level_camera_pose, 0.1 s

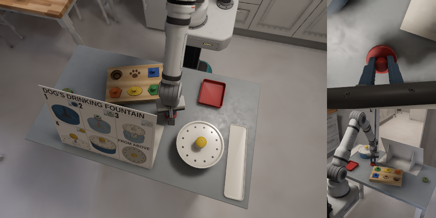R -2 737 269, 0 100 0, -99 0 -12, 21. Base. Camera 761, -4 93 36, 100 5 0
R500684317500600500401500488021 B500500500

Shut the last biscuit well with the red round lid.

R499684317500600500401500488015
